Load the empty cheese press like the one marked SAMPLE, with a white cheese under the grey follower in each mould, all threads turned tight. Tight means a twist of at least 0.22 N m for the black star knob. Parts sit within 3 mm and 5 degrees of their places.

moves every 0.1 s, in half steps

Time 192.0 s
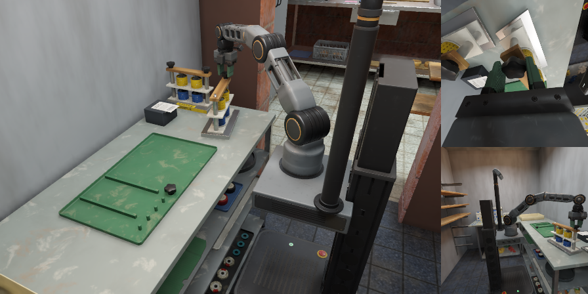C533 R503641623500600499576499436040e541587548

R499500503501608497500
R501498502501608497500
R501498502502608499500
R501498502502610499500
R501498502500608500500
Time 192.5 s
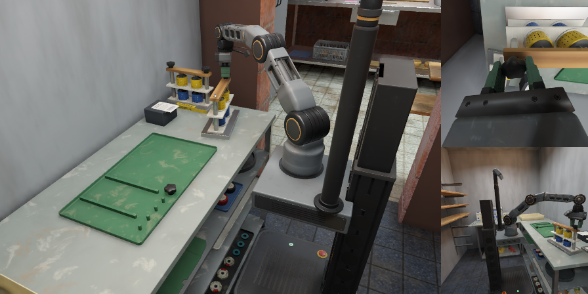C533 R503641623501600500495500400040e541587548

R500498500502608499500
R500498500502602499510
R500498500500564500509
R500498500500524500500
hold
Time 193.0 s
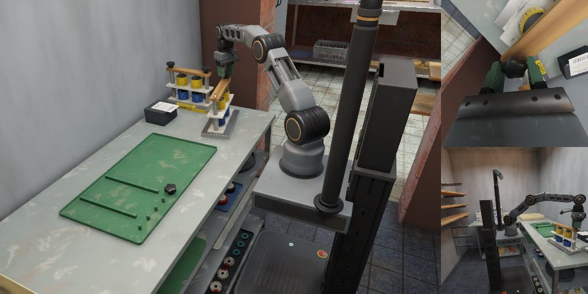C533 R503640624500600499424500435048e541587548

R499500498
hold
hold
hold
hold
R500500500500454500500
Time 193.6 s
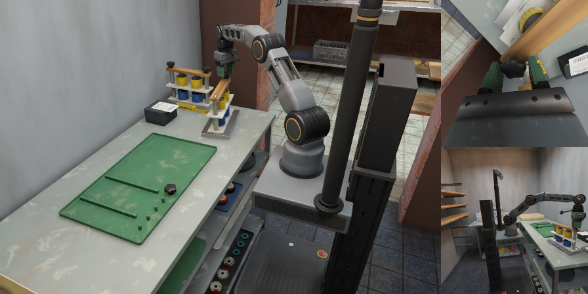C533 R503640623500600499427500431049e541587548

R500500500500408500500
R500500500500392500500
R500500500500392500500
R500500500500392500500
R500500500500390500500
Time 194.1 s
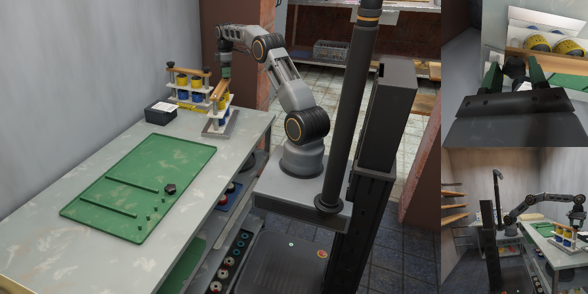C533 R503641623501600500520500402049e541587548

R500500500500390500500
R500500500500392500500
R500500500500392500500
R500500500498392501500
R500500500498390501500
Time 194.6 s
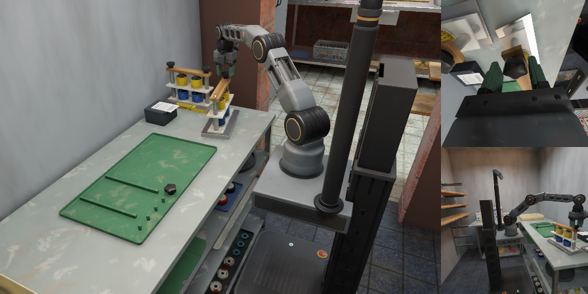C533 R503641623500600500595499467049e541587548

R501500502500390500500
R500500500500392500500
R500498500500392500500
R500500500500392500500
R500500500500392500500
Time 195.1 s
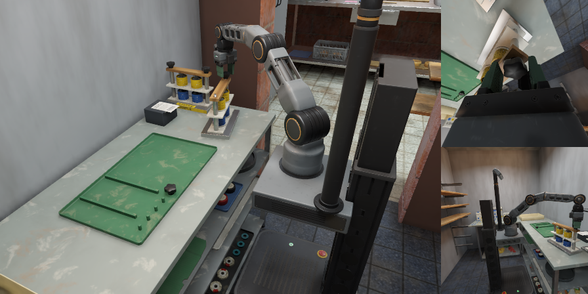C533 R503641623500600500577500564049e541587548

R500500500500390500500
R500500500500390500500
R500500500500392500500
R500500500500392500500
R500500500500392500500
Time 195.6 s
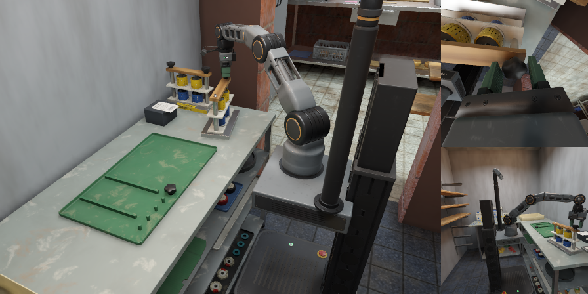C533 R503641623500600500484500599049e541587548

R500500500500390500500
R500500500500390500500
R500500500500392500500
R500500500500392500500
R500500500500390500500
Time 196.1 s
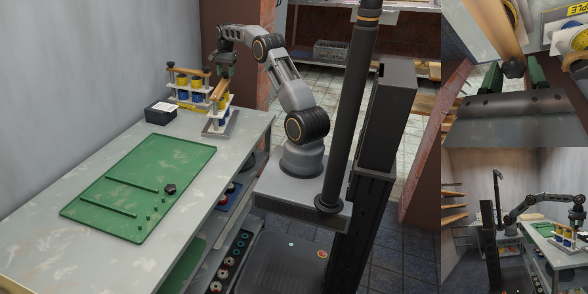C533 R503641623501600500407501536049e541587548

R500500500500390500500
R499500498500400500486
R499500498500440500500
R500500500500488500500
R501502502500544500500
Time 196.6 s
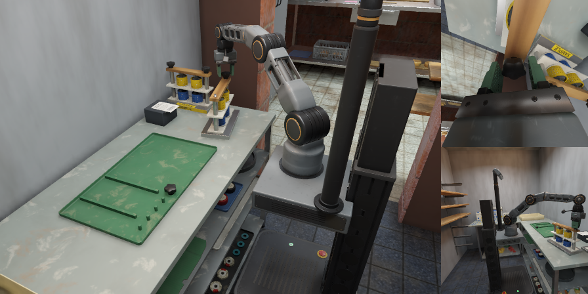C533 R503641623501600500401501486046e541587548

R500502500500586500500
R500500500500604500500
R497500499500608500500
R497500499500610500500
R497500499500610500500
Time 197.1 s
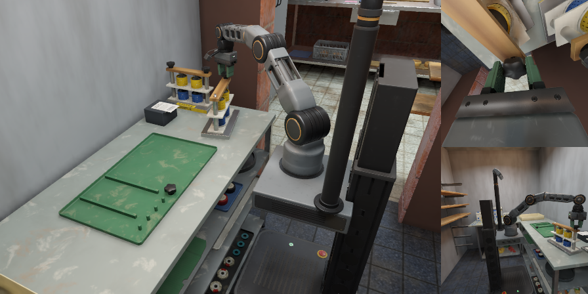C533 R503641623501600500434501575040e541587548

R497500499500608500500
R497500499500608500500
R497500499500608500500
R496500500500610500500
R496500500500610500500
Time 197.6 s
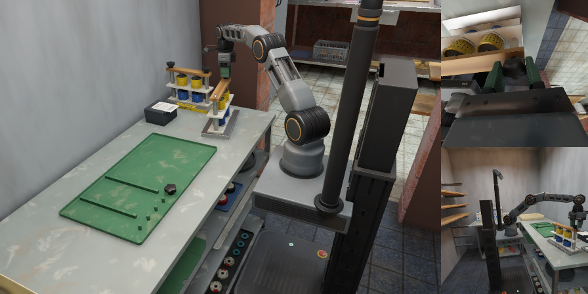C533 R503641623501600500520500598040e541587548

R496500500500608500500
R497500502500608500500
R497500502502608499500
R497500502502608499500
R497500502502608499500
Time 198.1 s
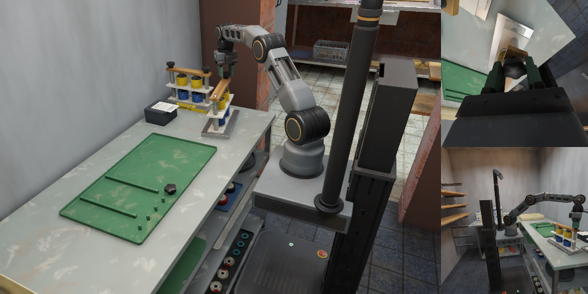C533 R503641623501600499597499523040e541587548

R497498502502610499500
R499498503502610499500
R499498503502608499500
R499498503502608499500
R499498503502608499500
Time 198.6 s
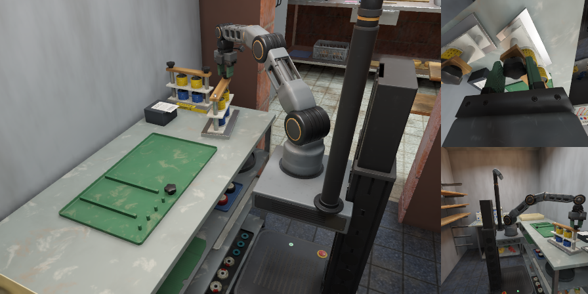C533 R503641623500600499570499428040e541587548

R499498503501608497500
R499498503501608497500
R501498502502610499500
R501498502502610499500
R501498502502610499500
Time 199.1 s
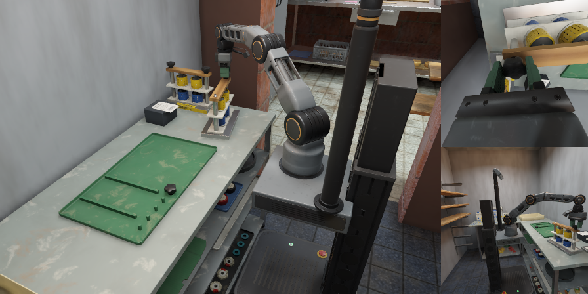C533 R503641623501600499474500403040e541587548

R500498500502610499500
R500498500502600499510
R500498500502564499509
hold
R500498500500504500500
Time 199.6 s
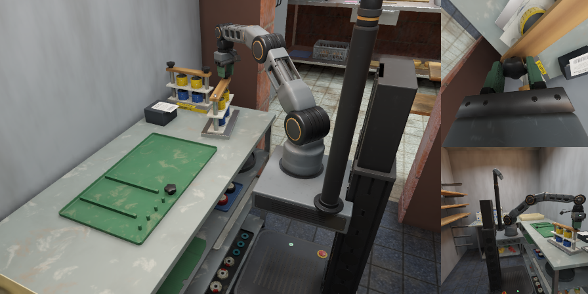C533 R503641623501600499424500435046e541587548

hold
hold
hold
R499500498
hold
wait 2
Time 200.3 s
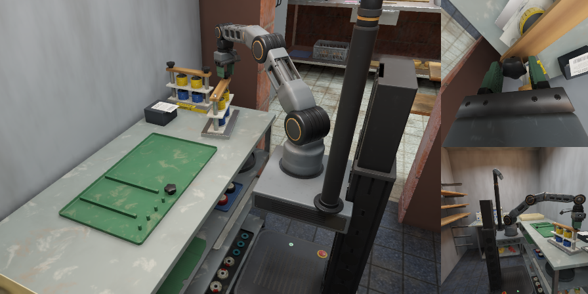C533 R503641623501600499424500435049e541587548

R500500500500454500500
R500500500500408500500
R500500500500392500500
R500500500500392500500
R500500500500392500500
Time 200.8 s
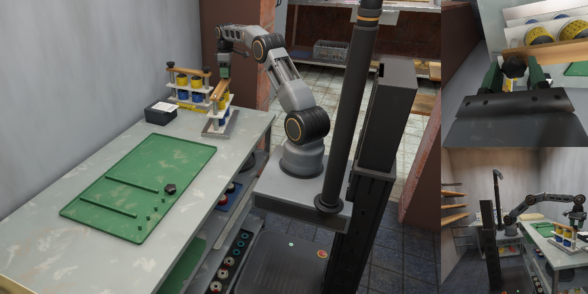C533 R503641623501600500490500401049e541587548

R500500500500392500500
R500500500500392500500
R500498500498392501500
R500498500498390501500
R501500502500392500500
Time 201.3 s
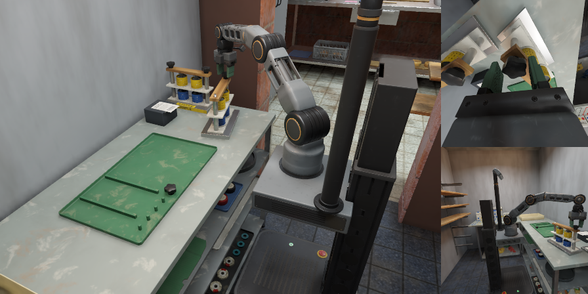C533 R503641623501600500580499440049e541587548

R500500500500392500500
R500500500500390500500
R500500500500390500500
R500500500500392500500
R500500500500392500500
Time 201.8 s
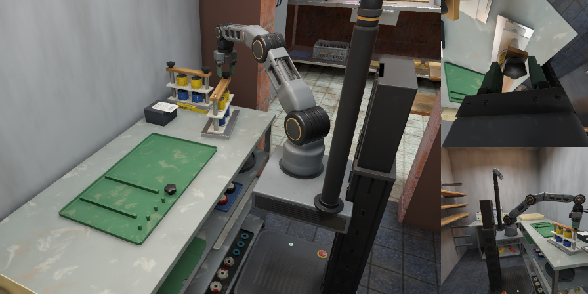C533 R503641623501600500592499538049e541587548

R500500500500392500500
R500500500499392498500
R500500500499392498500
R500500500498390501500
R500500500498390501500
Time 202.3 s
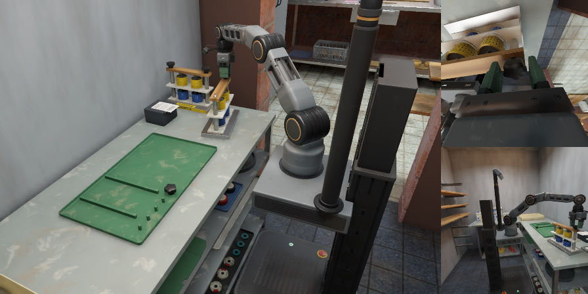C533 R503641623501600499514500599049e541587548

R500500500500392500500
R499500498500392500500
R500500500500392500500
R500500500500390500500
R500500500500390500500
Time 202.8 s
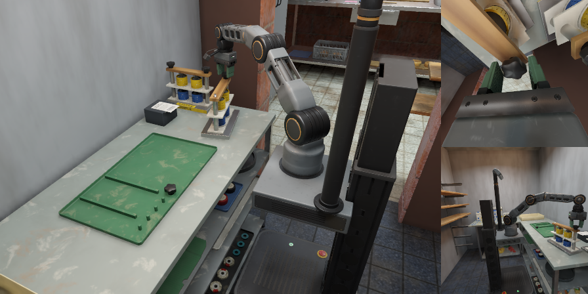C533 R503641623501600500422501563049e541587548

R500500500500390500500
R500500500498392501500
R500500500498400501486
R500500500500438500500
R500502500500488500500
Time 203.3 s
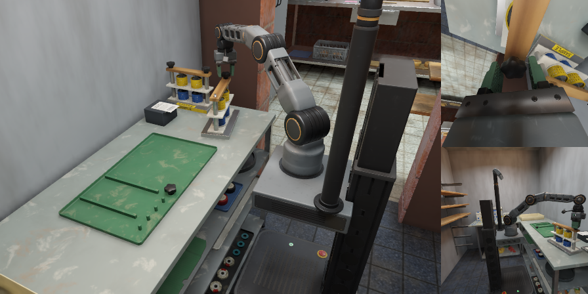C533 R503641623501600499402501479049e541587548

R500502500500544500500
R500500500500588500500
R497500499500606500500
R497500499502608499500
R497500499502610499500
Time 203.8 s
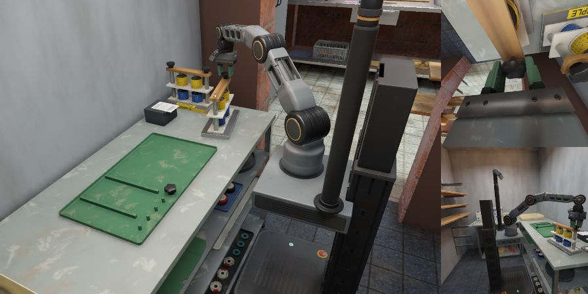C533 R503641623501600500414501551039e541587548

R497500499500610500500
R497500499500608500500
R497500499500610500500
R497500499500610500500
R497500499502610499500
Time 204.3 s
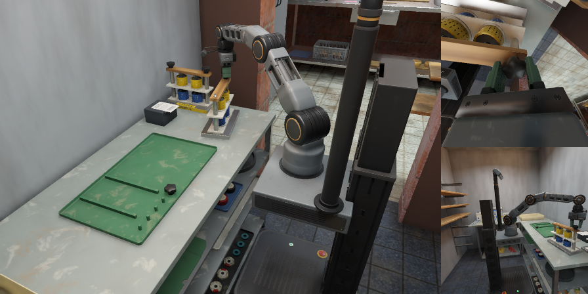C533 R503641623501600499499501600039e541587548

R496500500502610499500
R496500500502610499500
R497500502503610501500
R497500502503608501500
R497500502502608499500
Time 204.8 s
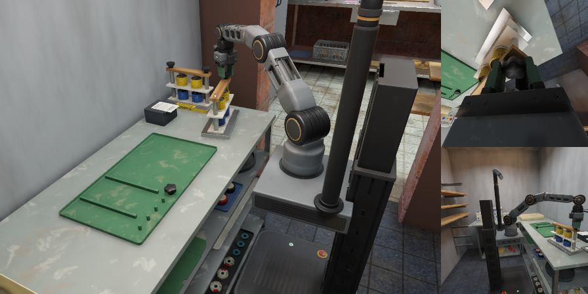C533 R503641623501600499586500552039e541587548

R497500502502608499500
R497500502502610499500
R499500503502610499500
R499500503502610499500
R499498503502608499500
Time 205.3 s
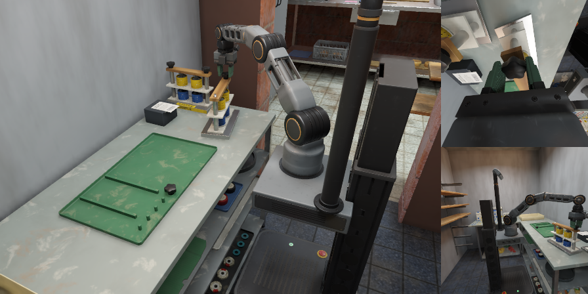C533 R503641623500600499588499453039e541587548

R499498503502610499500
R499498503502610499500
R499498503502610499500
R501498502500610500500
R500498500500610500500
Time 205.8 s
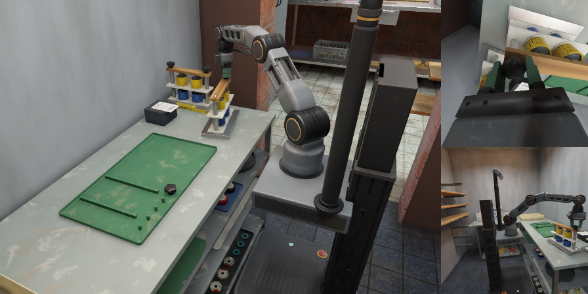C533 R503641623501600499505499400039e541587548

R500498500502610499500
R500498500502608499500
R500498500502600499510
R500498500502564499500
hold
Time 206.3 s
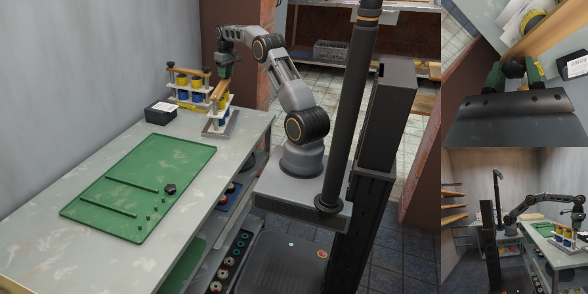C533 R503641623500600499425500433042e541587548

R500498500500504500500
hold
hold
hold
hold
R500500500500458500500
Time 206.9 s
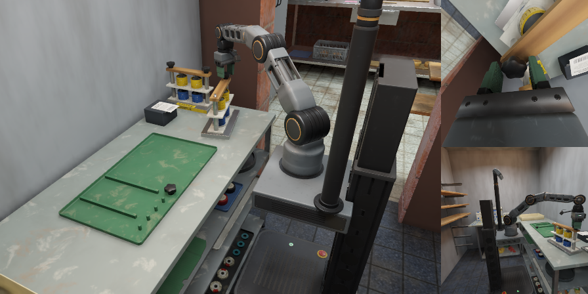C533 R503641623500600499427500432049e541587548

R499500498500416500500
R499500498500402500500
R500500500500402500500
R501500502500402500500
R500500500500402500500
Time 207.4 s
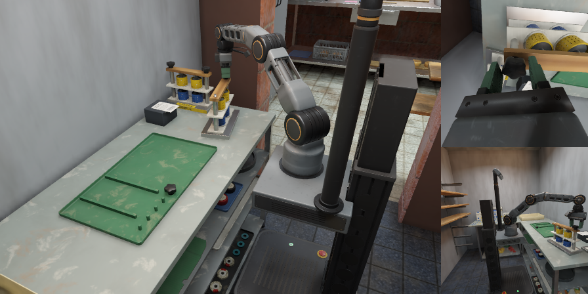C533 R503641623501600500510500401049e541587548

R500500500500404500500
R500500500500402500500
R500500500500402500500
R500500500500402500500
R500500500500402500500
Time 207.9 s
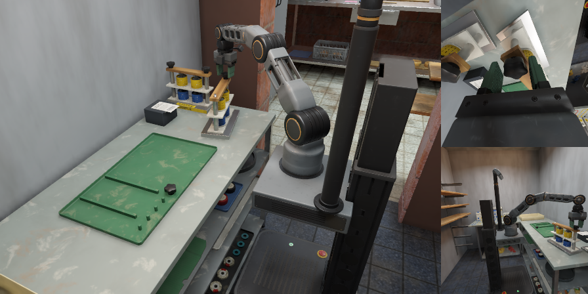C533 R503641623501600500586500449049e541587548

R500500500497402499500
R500500500497402499500
R500500500500402500500
R500500500500402500500
R500498500500402500500
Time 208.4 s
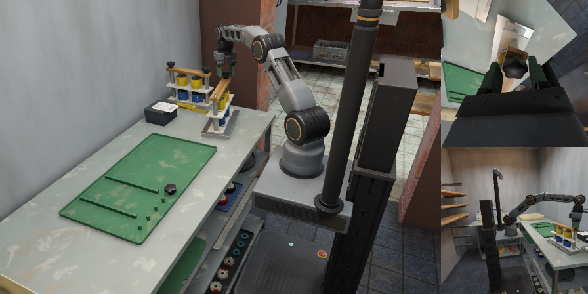C533 R503641623501600500592499539049e541587548

R500500500500402500500
R500500500500408500500
R500500500500444500500
R500500500500482500500
hold
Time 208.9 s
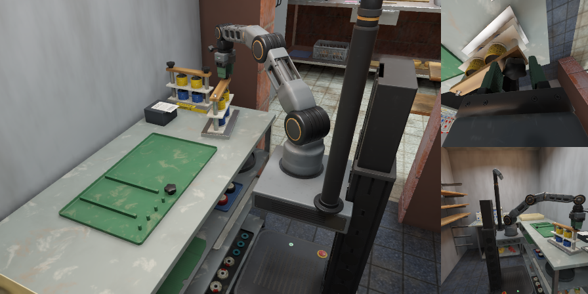C533 R503641623501600500560499580049e541587548

R500500500500500500483
hold
hold
hold
hold
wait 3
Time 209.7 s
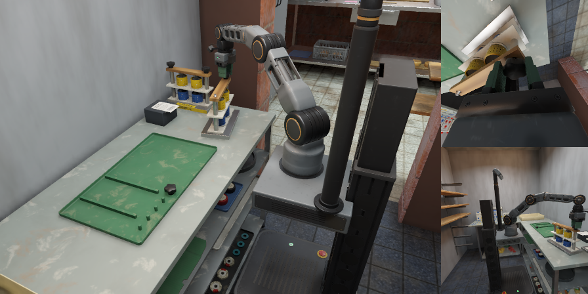C533 R503641623501600500560499580038e541587548

R500500500500506500500
R500500500500542500500
R500500500500582500500
R499500498500600500500
R499498498500602500500
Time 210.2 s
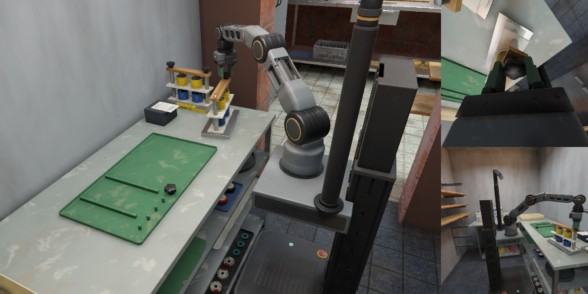C533 R503641624501600500595499531038e541587548

R499498498500600500500
R499498498500602500500
R499498498500602500500
R497498499502602499500
R497498499502602499500
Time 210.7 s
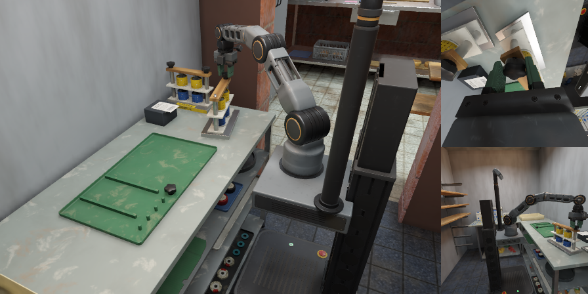C533 R503641623501600500580499439038e541587548

R497498499500602500500
R497498499500602500500
R497498499502600499500
R497498499502582499500
R496498500503564501500
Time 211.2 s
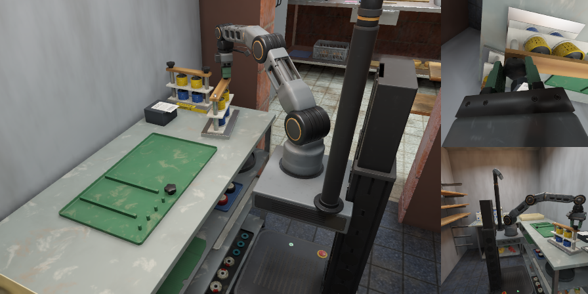C533 R503641623501600499506499400038e541588548

R496498500503558501500
R496498500503552501500
R496498500501532502500
R496498500500514500500
hold
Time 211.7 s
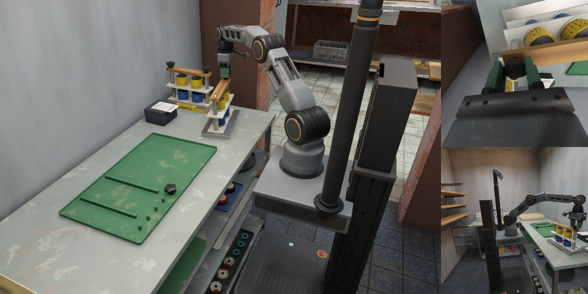C533 R503641623501600499476499403038e541588548

hold
R498498501501502502511
hold
hold
hold
hold
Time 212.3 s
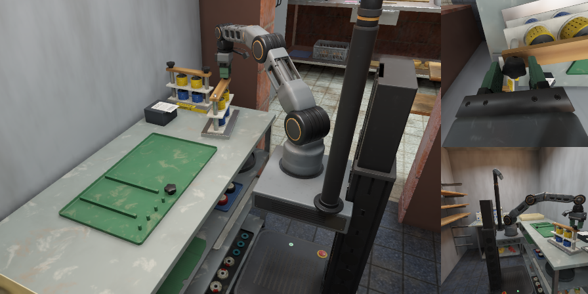C533 R503641623501600499476500403049e541587548

hold
hold
hold
R499480498
R497460495500498500500
R493456481500488500500
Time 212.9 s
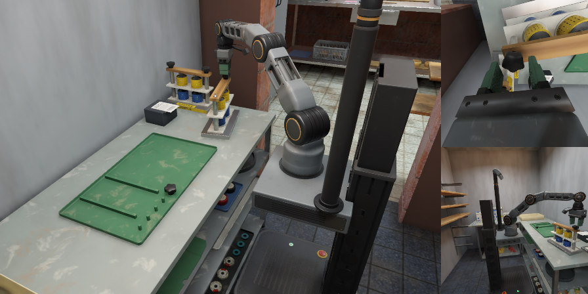C533 R503636623501600500477500403049e541587547

R486464462500478500504
R476480435500464500500
R469492413500450500500
R466502404500444500500
R465506402500442500500
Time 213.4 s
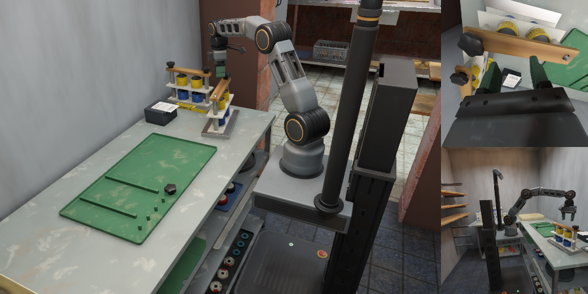C533 R495633602501600500519500402053e542574533

R466510404499444498500
R466510404499444498500
R466510404498444501500
R467512402498444501500
R466516404500444500500
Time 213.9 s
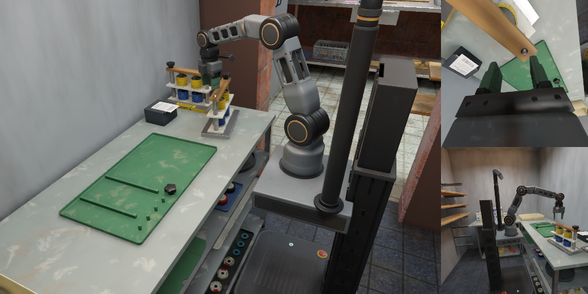C533 R486636575501600501567500426053e544566518

R465522406500446500500
R468530407498448501500
R469536409497448499500
R468538411499448498500
R468538411500448500500
